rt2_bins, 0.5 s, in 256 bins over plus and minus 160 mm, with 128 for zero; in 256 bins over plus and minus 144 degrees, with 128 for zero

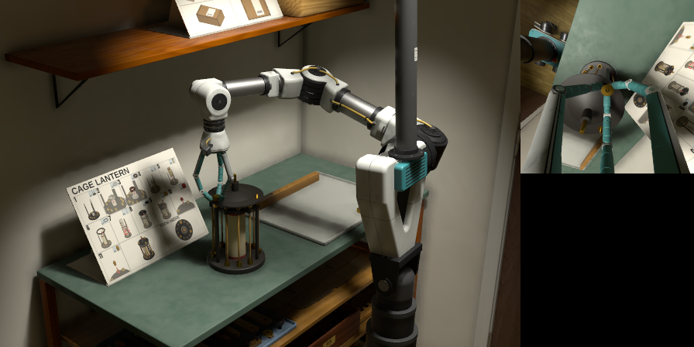R 509 148 233, -1 0 -100, 100 -8 -1, 19, tips 0 -16 199, 15 8 199, -13 8 199. Base. Camera -777 1592 1108, 57 -73 -38, -79 -61 0

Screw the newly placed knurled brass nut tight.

0 128 128 128 128 128 71 249 128 128 128 129 129 128 128 129 128 128 128 128
